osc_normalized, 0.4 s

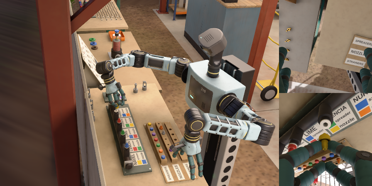R 484 -211 1038, -27 34 -90, -79 -62 0, 5, tips 19 -11 130, 19 10 130, -19 5 128, -19 -6 128. L 462 400 1126, 0 0 -100, 0 -100 0, 112, tips 19 66 131, 19 -66 131, -19 -66 131, -19 66 131. Base. Camera 1113 1166 2076, -40 -74 -54, -89 45 5

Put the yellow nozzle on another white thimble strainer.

[0.008, -0.013, -0.025, 0.000, 0.000, 0.000, 1.00, 0.000, 0.000, 0.000, 0.000, 0.000, 0.000, 0.000, 0.000, 0.000, 0.000, 0.000, 0.000, 0.000, 0.000, 0.000, 0.000, 0.000, 0.000, -1.00, 0.000, 0.000, 0.000, 0.000, 0.000, 0.000, 0.000, 0.000, 0.000, 0.000, 0.000, 0.000, 0.000, 0.000, 0.000]
